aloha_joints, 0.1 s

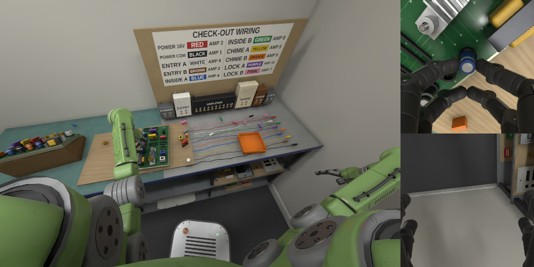R joints 55 -16 89 41 63 -152 -4, 320 -542 126, 0 0 -100, 98 20 0, 126, tips 18 -74 147, 18 74 147, -18 74 147, -18 -74 147. L joints 24 -15 82 39 43 -128 -11, 484 389 66, 4 7 -100, -85 53 0, 15, tips 18 15 146, 18 -16 146, -18 -7 143, -18 7 143. Torso joints 736. Base. Camera 108 6 716, 61 5 -79, 9 -100 0
[0.422, -0.260, 1.429, 0.682, 0.754, -2.232, -0.189, 0.12, 0.018, 0.015, 0.146, 0.018, -0.016, 0.146, -0.018, -0.007, 0.143, -0.018, 0.007, 0.143, 0.968, -0.276, 1.552, 0.718, 1.106, -2.647, -0.069, 1.00, 0.018, -0.074, 0.147, 0.018, 0.074, 0.147, -0.018, 0.074, 0.147, -0.018, -0.074, 0.147, 0.736, 0.000, 0.000, 0.000]

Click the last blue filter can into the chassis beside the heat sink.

[0.420, -0.263, 1.432, 0.686, 0.752, -2.231, -0.187, 0.15, 0.018, 0.017, 0.146, 0.018, -0.017, 0.145, -0.018, -0.009, 0.143, -0.018, 0.009, 0.143, 0.969, -0.277, 1.552, 0.719, 1.106, -2.647, -0.070, 1.00, 0.018, -0.074, 0.147, 0.018, 0.074, 0.147, -0.018, 0.074, 0.147, -0.018, -0.074, 0.147, 0.736, 0.000, 0.000, 0.000]
